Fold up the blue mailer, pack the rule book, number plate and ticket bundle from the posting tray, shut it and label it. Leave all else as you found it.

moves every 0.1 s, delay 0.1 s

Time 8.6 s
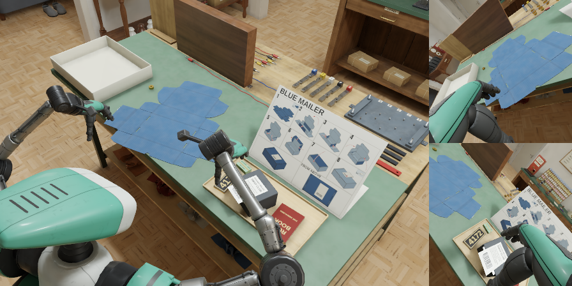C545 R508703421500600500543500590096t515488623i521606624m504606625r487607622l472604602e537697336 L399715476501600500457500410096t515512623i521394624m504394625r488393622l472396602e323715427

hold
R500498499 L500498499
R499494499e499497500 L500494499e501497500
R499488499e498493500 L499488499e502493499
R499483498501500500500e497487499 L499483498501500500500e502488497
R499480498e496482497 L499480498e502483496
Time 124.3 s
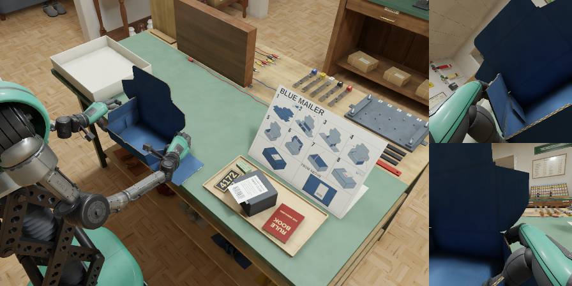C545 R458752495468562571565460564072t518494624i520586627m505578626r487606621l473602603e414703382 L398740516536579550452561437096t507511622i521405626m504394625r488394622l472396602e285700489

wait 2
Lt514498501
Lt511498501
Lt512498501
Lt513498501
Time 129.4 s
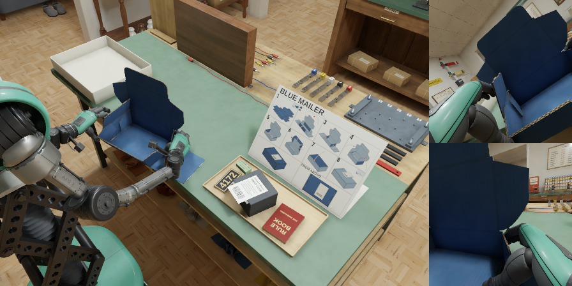C545 R456753497456564564558466574071t517495625i522585627m506578626r487606621l473602603e420700386 L389740505534578553458563435096t515513623i521403626m504394625r488394622l472396602e280700482

Rm496496498 Li502498499
Rm496494498 Li502496499
Rm498493498 Li502496499
Rm501494499 Lt500498501i502498500
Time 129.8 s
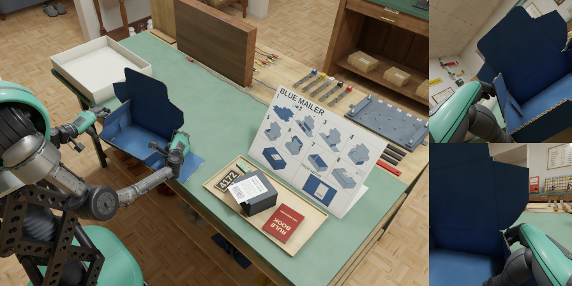C545 R456753497456563564557465574070t517496625i522585627m501577625r487606621l473602603e420700386 L389740504534578552458563435096t515513623i521402626m504394625r488394622l472396602e280700482

Rm504495500
Li502499500
Rm502501500 L503500500500499500500e504502501
Rm502501500 L504500498499494501500
Rm503501500 L505499496498490502500i502498499
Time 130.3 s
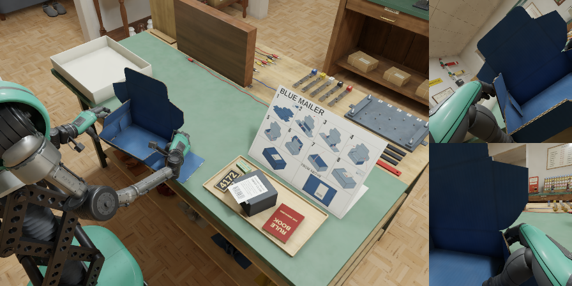C545 R456753497456563564558466574070t518495625i522584627m503576625r487606621l473602603e420700386 L390740504534578553458563434096t515512623i521401626m504394625r488394622l472396602e281700482

Rm503499500 L506499495498489502500t501500500
Rm502497500 L507499498499491501500
R498511500500500498500m500494500 L509500505t500501500i501500500
R498511500499500498500m498492499 L510501511
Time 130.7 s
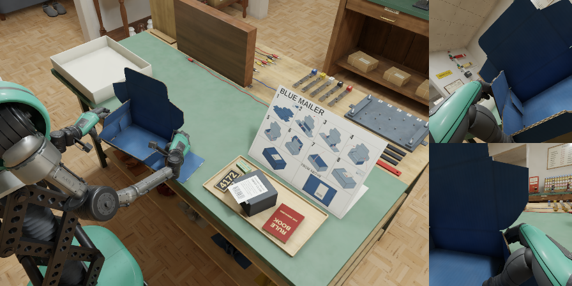C545 R456753497456563564558466574071t517496625i522585627m506579626r487606621l473602603e420700386 L391740503525580555467561428096t515511623i521400625m504394625r488394622l472396602e287704475

R498512500498499499500 L511502515501502500500i501501500
R498512499498500499500 L511502516501503500500i501502501
R499511498499503498500m500499499 L510501515500505500500i501503501
R499511496501505497500m500499499 L509501513500507500500i502504501
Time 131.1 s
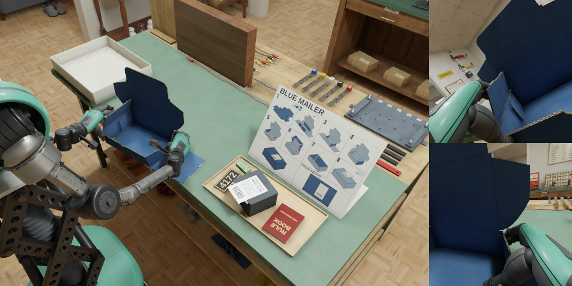C545 R456753497455565561558470575069t517496625i522583627m504577626r487606621l473602603e422699386 L394740508526579556467562429096t514514622i521400625m504394625r488394622l472396602e289704477

R498511496501506497500m500498499 L508500513500508500500t501497501i502504501
R498511497501506498500m500496499 L508501514500507501500t502496501i502505501
R497510497501506497500m500493498 L508501514500507501500i502504501
R497510497501506497500m500491498 L507501513500507500500t502495502
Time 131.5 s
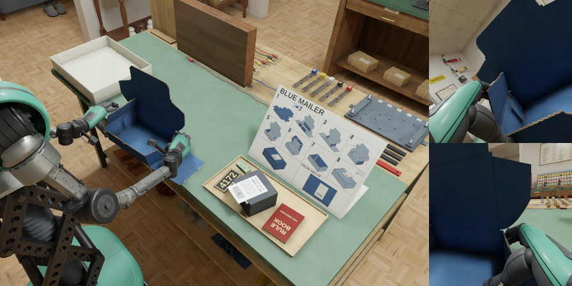C545 R457753496460565564564470570069t516497625i522584627m504579625r487606621l473602603e420700383 L397740512531579553460562432096t515515622i521402626m504394625r488394622l472396602e288703482

R497510497501506497500m500490498 L507501513500508500500
R497510497501505497500 L507501511500506500500t501495502
L505501507500504501500i501504501
hold
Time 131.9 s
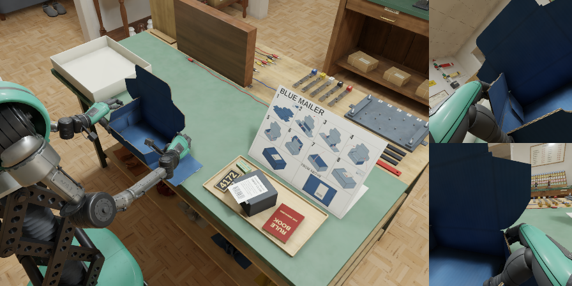C545 R458753495465565568570470565069t516497625i521584627m503578625r487606621l473602603e419700380 L399740517536578550455562436096t515514622i521403626m504394625r488394622l472396602e287701487

L502501502t501495501
Lt500494501i501505501
L504502500499503501500
L509504496498509502500t500494502
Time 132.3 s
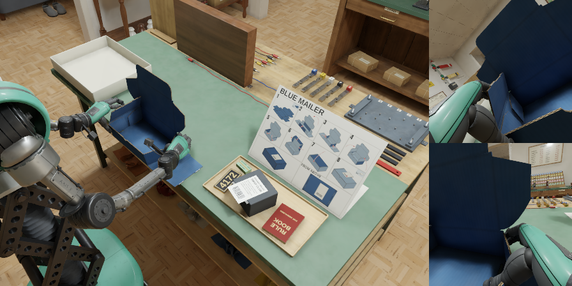C545 R458753495466565568571470564069t516497625i521584627m503578625r487606621l473602603e419700380 L400740517537579550453562437096t516514622i521403626m504394625r488394622l472396602e286701488

L515505493496513504500i501504501e501495516
L520506491492511507500e510499514
L521506492489506511500t503495502e518503509
L518506495489502514500i502501500
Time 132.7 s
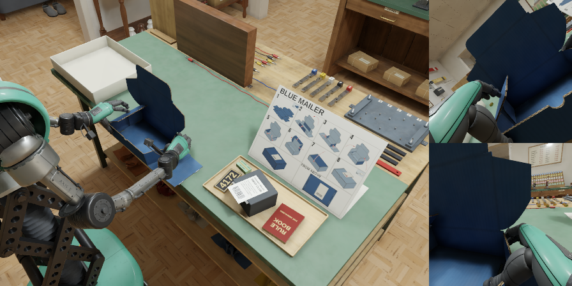C545 R458753495466565568571470564069t516497625i521584627m503578625r487606621l473602603e419701380 L404741515538583541443556440096t513513623i520406627m504394625r488394622l472396602e287700493

Rm501498500 L513505499490500516500i502500500
L510504501491500517500t503494502
Ri500496500m502497500 L509503502491499518500t504495502
R496510500m502495500 L508504503492499518500
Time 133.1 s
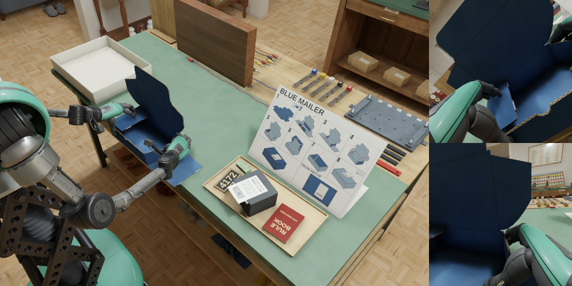C545 R458753495466565568571470564068t517498625i522583627m504578625r487606621l473602603e419701380 L408744513520594528432534435096t514512623i521405627m504394625r488394622l472396602e296702495

Rm501493500 L507504503494499516500i501500500
Rm500492499 L505502502496499510500
L503501502i499492499m500500501
Li499490498
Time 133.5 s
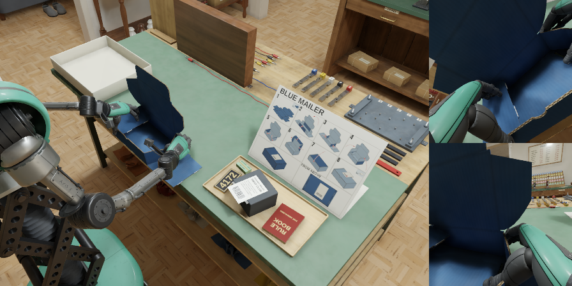C545 R458753495466565568571470564067t517498625i521582627m505577626r487606621l473602603e419701380 L410745513501598520428515432096t515512623i522405627m504393624r488394622l472396602e306703496

hold
hold
L498502503498506501500m500501501
L492502505496516501500t501496501i500499500
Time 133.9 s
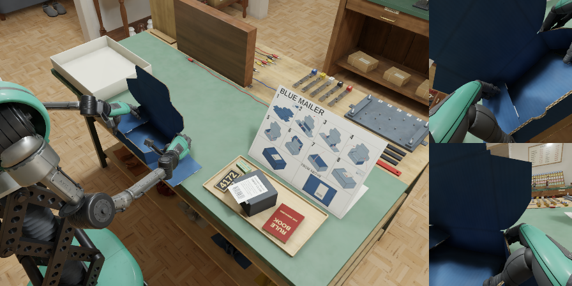C545 R458753495466565568571470564067t517497625i521582627m505577626r487606621l473602603e419701380 L410745513501598520428515432096t516512623i521395624m504393625r488394622l472396602e306703496

L487502507494523502500m501502501e473481530
L485502507493525502500t498498500e472476533
L487502506493525502500t498502499m501504501e476473533
L489502507494525501500t498504499m500505501
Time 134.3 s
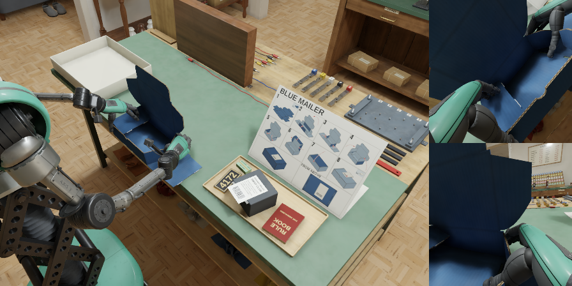C545 R458753495466565568571470564067t517497625i521582627m505577626r487606621l473602603e419701380 L406744514505599514412511454096t517508624i521395625m504391625r488393621l472396602e297696505

L491503508494526501500t499504499m500506501
L491503510495526501500
L492503511495526501500
L492503511495526501500m500505501
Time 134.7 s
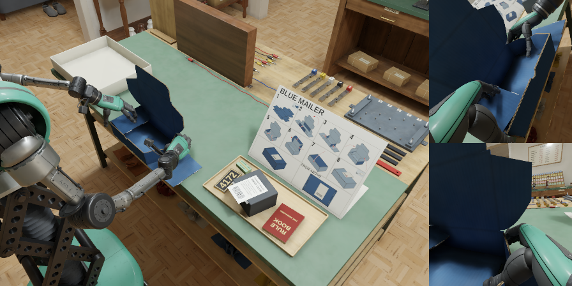C545 R458753495466565568571470564067t517497625i521582627m505577626r487606621l473602603e419701380 L402745516508599506401509488096t515512623i521395625m504392625r487393621l472396602e291685518

L494503512496526501500
L497503513497526502500
L502503513498527502500m500505500
L505503513499528502500
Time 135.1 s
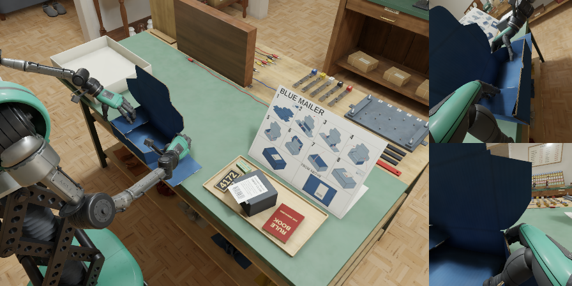C545 R458753495466565568571470564067t517497625i521582627m505577626r487606621l473602603e419701380 L400745520509600499403509524096t515512623i521395625m504393625r488393621l472396602e293675526

L507504513499529502500m500505500
L508503514500528501500
L507506510502524503500m500502501
L504511505505517507500m500501501
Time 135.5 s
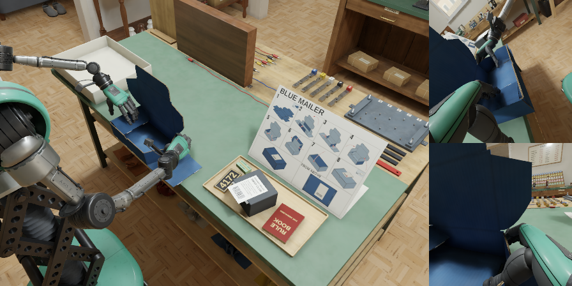C545 R458753495466565568571470564067t517497625i521582627m505577626r487606621l473602603e419701380 L403746525507600496420508560096t515512623i521395625m504396625r488393621l472396602e304677528

L502512501506510508500m500500501
hold
Lm500500501
hold
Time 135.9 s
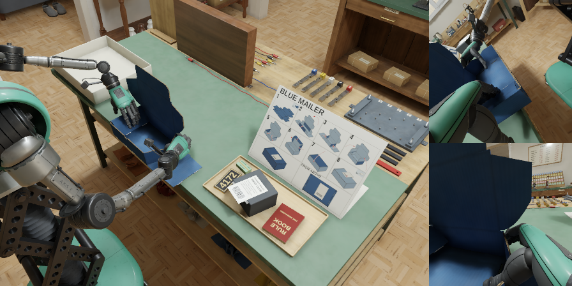C545 R458753495466565568571470564067t517497625i521582627m505577626r487606621l473602603e419701380 L403749526499600501432499573096t515512623i521395625m504395625r488393621l472396602e312677528

L500501502i499498499
hold
Lm501500500
hold
Li500498499
hold
Lm500501500
Li500497499
hold
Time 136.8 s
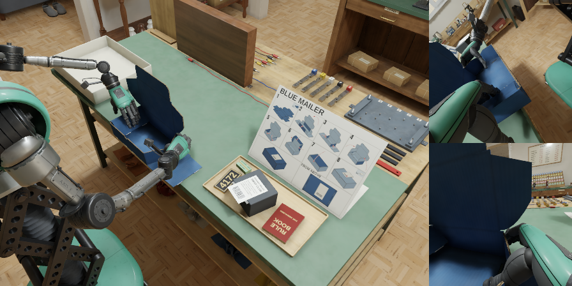C545 R458753495466565568571470564067t517497625i521582627m505577626r487606621l473602603e419701380 L403749526499600501431498573096t515512623i521395624m504394626r488393621l472396602e312677528

hold
L502501501t500491501i500501500m500501500r500505500l500503502
L503502501501500500500m500501500
L503502502501500499500t500492501r500505500l500503502
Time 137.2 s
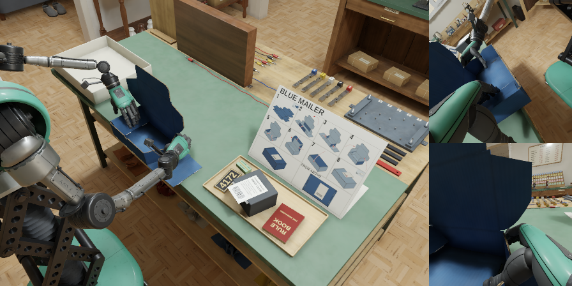C545 R458753495466565568571470564067t517497625i521582627m505577626r487606621l473602603e419701380 L404749526499600501431498573096t516507624i521394624m504393625r488396622l472397603e312677528

L503502502502500499500t499494500r500505500l500504502
L503501503t499494500r500505500
L504501502t500495500r500505500l500503502
L504502502501500499500t500493500r500500501
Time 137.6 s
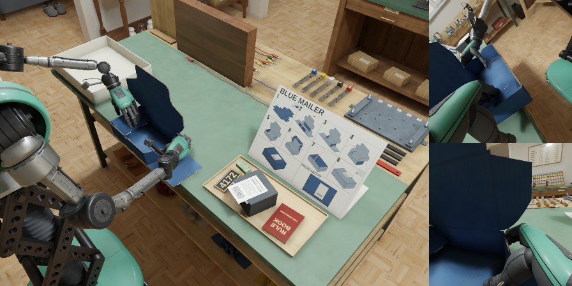C545 R458753495466565568571470564067t517497625i521582627m505577626r487606621l473602603e419701380 L404749527500600503432498573088t515498624i521396625m504394625r488402621l472402605e312677528

L504502502502500499500t500491500r500499500l500502501
L503502502502499499500t500491500l500505502
L504501502t500491500l500505502
L503502502501500500500t500492500
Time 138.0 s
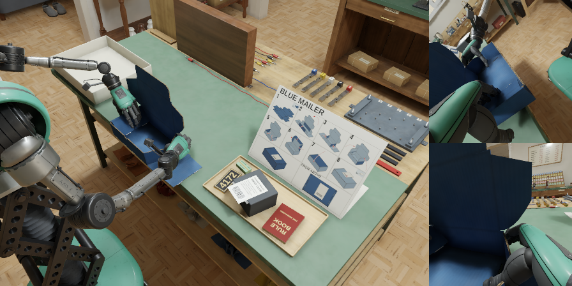C545 R458753495466565568571470564067t517497625i521582627m505577626r487606621l473602603e419701380 L406750527502600505431497572079t515489624i521397625m504394625r488401621l472406608e312677528

L504502502502500499500t500493500l500505501
L503502502t500495500l500506501
L503501502t500496500l500506500
L504501503501500499500t500497500l500505500
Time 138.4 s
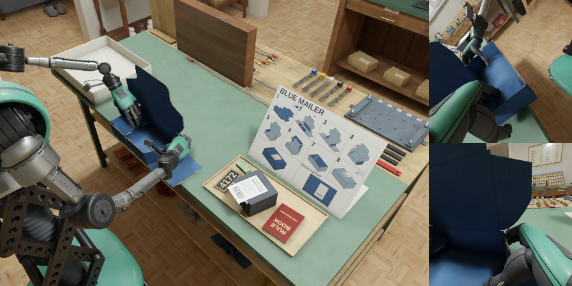C545 R458753495466565568571470564067t517497625i521582627m505577626r487606621l473602603e419701380 L407750528503600507431497572071t515481624i521397625m504394625r488401621l472414609e313678527

L504502503502500499500l500504500
L503502502l500505500
L502501501501500500500l500505500
L502501501501500499500l500505500
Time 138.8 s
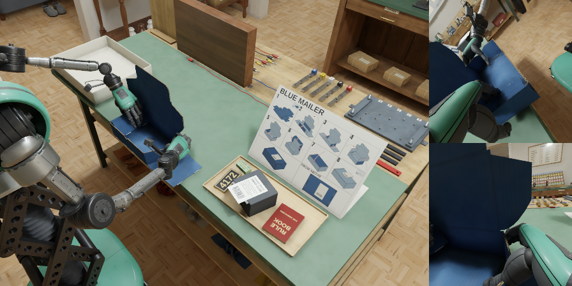C545 R458753495466565568571470564067t517497625i521582627m505577626r487606621l473602603e419701380 L408750528504600509431497572068t515479624i521397625m504394625r488401621l472420609e313678527

L502501502t500504500i500499500r500499500l500499500
L502501502501499499500t500499499i500502500m500502500l500478496
L502501502t500496499i500503501
L502501501501500500500
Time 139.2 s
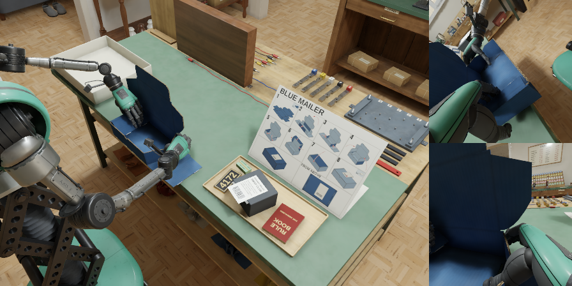C545 R458753495466565568571470564067t517497625i521582627m505577626r487606621l473602603e419701380 L409750528506599510431497572069t515479624i521396625m504395625r488400621l472409608e313678527

L503501502501500500500i499505502m500502501r500502500l500497499
L503501502501500499500t500498500m500502500
L502501502501500499500
L502501501501500499500t500498500m500501500r500501500
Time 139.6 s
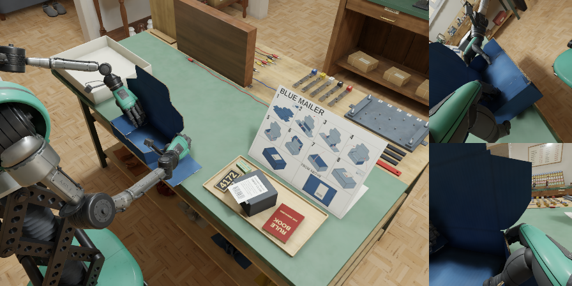C545 R458753495466565568571470564067t517497625i521582627m505577626r487606621l473602603e419701380 L409750528507599511431497572062t515475623i521398626m504397626r488402621l472401605e313678527

Li500504501m500501500r500502500l500501501
Lt500498500
L501501502i500504501m500501500
Lm500501500l500501500
Lt500499500m500501500
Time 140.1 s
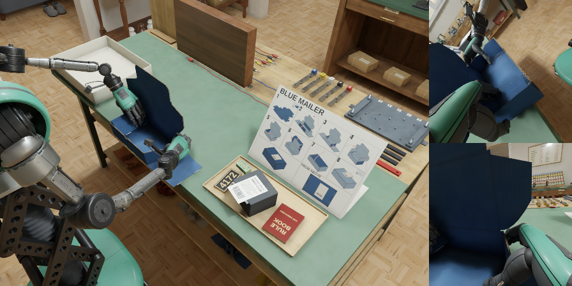C545 R458753495466565568571470564067t517497625i521582627m505577626r487606621l473602603e419701380 L410750528508599512431497572059t515473623i521399626m504398625r488404621l472402606e313678527

L501501501
Lm500501500r500501500
Li499504501
hold
Li499504500l500500501
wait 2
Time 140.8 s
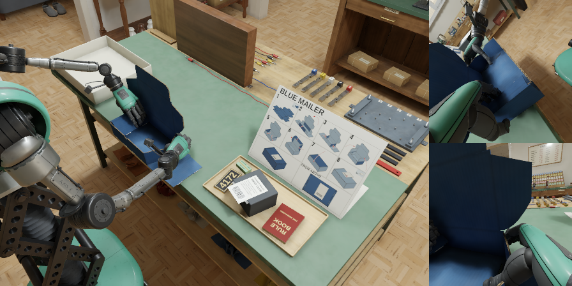C545 R458753495466565568571470564067t517497625i521582627m505577626r487606621l473602603e419701380 L410750528508599512431497572057t515472623i521400626m504400625r488405621l472403606e313678527

L501502501t500499500m500501500
L502502500i500504501r500501500
Ll500501500
L502501500m500501500
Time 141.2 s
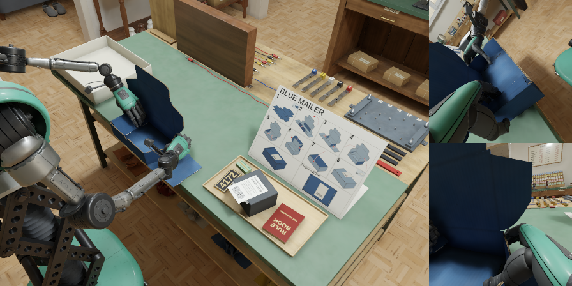C545 R458753495466565568571470564067t517497625i521582627m505577626r487606621l473602603e419701380 L410750528508599512431497572056t515471623i521401625m504400625r488405621l472403606e313678527

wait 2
Lt500499500
Ll500500501
Lr500501500
Li500503500
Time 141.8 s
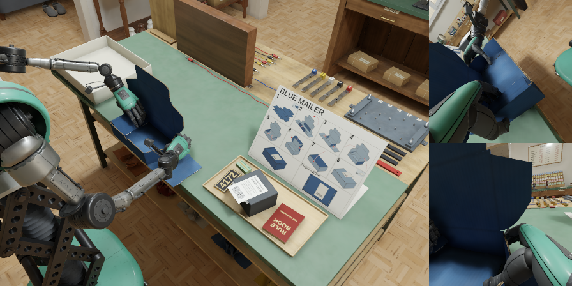C545 R458753495466565568571470564067t517497625i521582627m505577626r487606621l473602603e419701380 L410750528508599512431497572054t515470623i521403626m504401625r488405621l473404606e314678527

L502501500
L502502500m500501500
L502502500
L502502500t500498499r500501500l500501500
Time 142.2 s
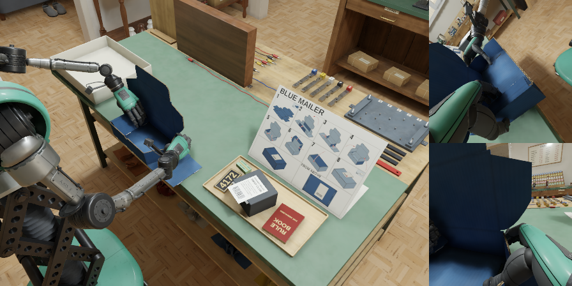C545 R458753495466565568571470564067t517497625i521582627m505577626r487606621l473602603e419701380 L411750528508599512431497572053t515471624i521404626m504401625r488406621l473405607e314678527

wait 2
L501501500
hold
Lt500497499m500501500
Lt501495499i500502500
Lt501494499i500503501m500502500
L501500500t501493499i500504501
Lt501492498
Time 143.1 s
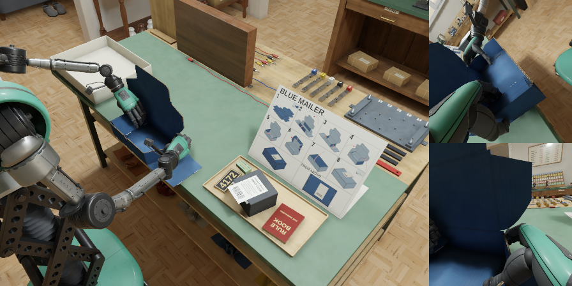C545 R458753495466565568571470564067t517497625i521582627m505577626r487606621l473602603e419701380 L411750528508599512431497572052t515471623i521405626m504403625r488407621l473406607e314679527

hold
Li500504500r500501500
hold
Lm500501500l500500501
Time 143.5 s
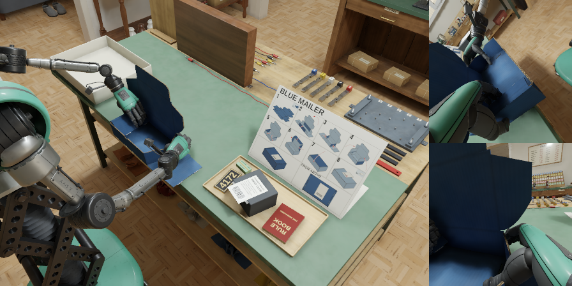C545 R458753495466565568571470564067t517497625i521582627m505577626r487606621l473602603e419701380 L411750528508599512431497572050t515470623i521406626m504404625r488408621l473406607e314679527

hold
L502501500t501492498
Li500504501
Lr500501500
hold
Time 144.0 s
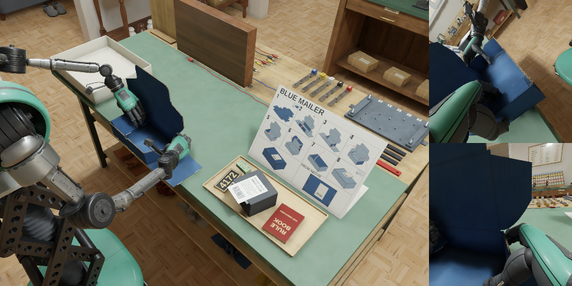C545 R458753495466565568571470564067t517497625i521582627m505577626r487606621l473602603e419701380 L411750528508599512431497572050t515470623i521406626m504405625r488408621l473406607e314679527

hold
hold
hold
L502500500
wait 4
L502501500
hold
hold
Lt501488497i499506500m500502500
L501501500t502477491i499513500m500506500
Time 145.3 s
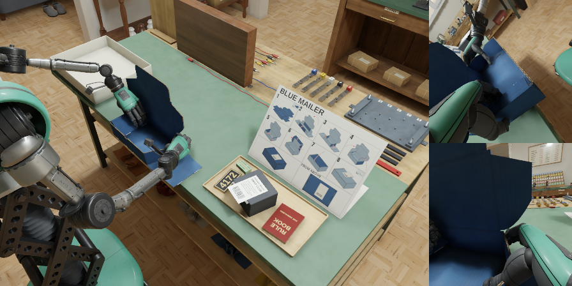C545 R458753495466565568571470564067t517497625i521582627m505577626r487606621l473602603e419701380 L411750528508599512431497572049t516470623i521406626m504405625r488409621l473406607e314679527

Lt504468486i499518500m500509500
L502500500t504469486i500516500
Lt504468485i500515499m500507499r500506500l500504502
L505499497t503469485i500513498m500507499l500506502
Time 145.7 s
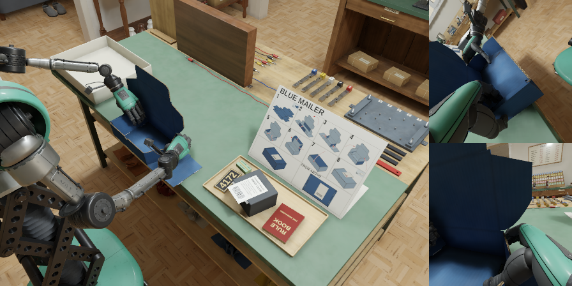C545 R458753495466565568571470564067t517497625i521582627m505577626r487606621l473602603e419700380 L410751529507599512431496572032t516462621i520418626m504413625r488409621l473406607e313678527

L505499496t503468485i500514497m500509499r500506500l500509502
Lt503468484i500513497m500508499r500506500l500507500
Lt504468484r500506500l499503499
L506501495r500506500
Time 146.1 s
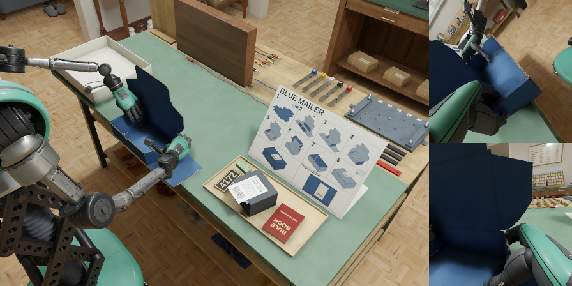C545 R458753495466565568571470564067t516497625i521581627m505577626r487606621l473602603e419700379 L409751530507599512430496572019t516457622i521424625m505423624r488416621l473417611e313678527

L506502495r500505500
Lr500505500
L506503495t504469482i500514497r499500500
L506504495r499497500
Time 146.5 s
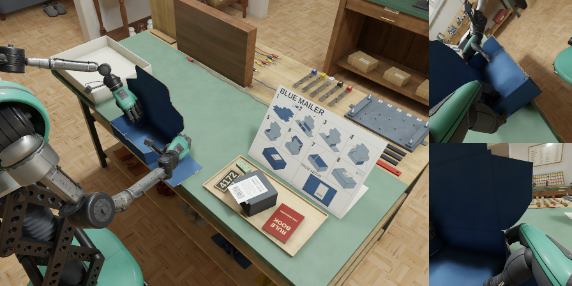C545 R458753495466565568571470564067t516497625i521581627m505577626r487606621l473602603e419700379 L409751530507599512430496572018t516457622i521424625m505423624r488423621l472417609e313678527

L506505495
hold
Lr500502500
Lr501504500
Lr500502500
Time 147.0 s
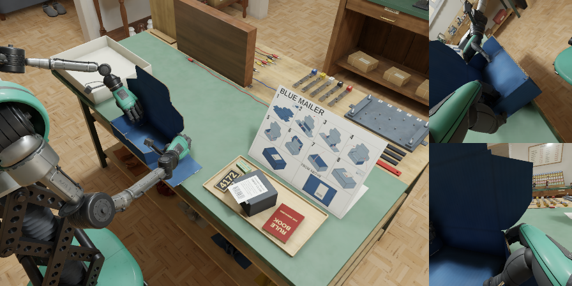C545 R458753495466565568571470564067t516497625i521581627m505577626r487606621l473602603e419700380 L409751530508599512430497572018t516457622i521424625m505424624r487421621l472417609e313678527

Lr500497500
L505505495t503472484i500512498m500501500
L503506497t503477488i500509498m500499500
L501508500t502480491i500507499m500498501r500502500
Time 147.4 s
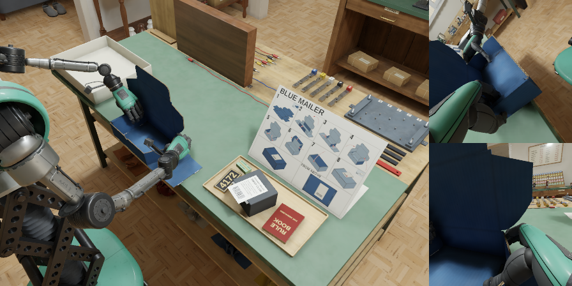C545 R458753495466565568571470564067t516497625i521581627m505577626r487606621l473602603e419700380 L409751530508599512430497572018t516457622i521424625m505423624r487420621l472417609e313678527

L501510500t502483492i500506499m500498500
L501511500t501486494i500506500m500498501
L501512499t501487495i500505500r500499500
L501513499t501489495m500499500r500498500
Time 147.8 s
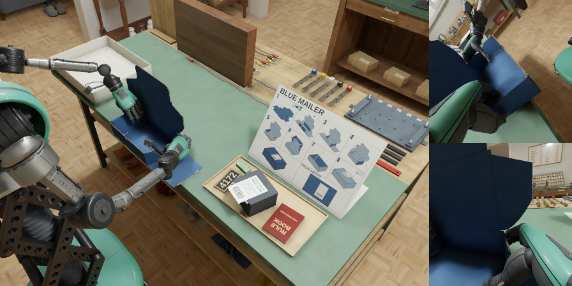C545 R458753495466565568571470564067t516497625i521582627m505577626r487606621l473602603e419700380 L409751530508599512431497572020t516456622i521422625m505421624r487422621l472417609e313679527

Lt501489496
L501509499t501489496i500506500r500500501
Lr500501500
Li500505500m500499501
